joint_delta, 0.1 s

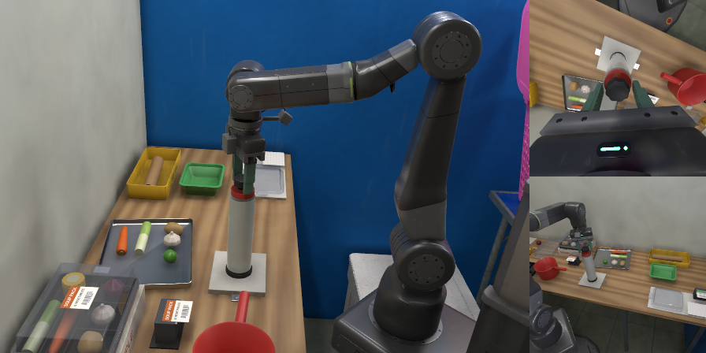R joints -41 13 88 0 79 -29, 398 207 254, 0 0 -100, -94 34 0, 53. Torso joints 381. Base. Camera -309 865 762, 62 -64 -45, -69 -72 6

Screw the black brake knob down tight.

R500499500500501210500 B500500500
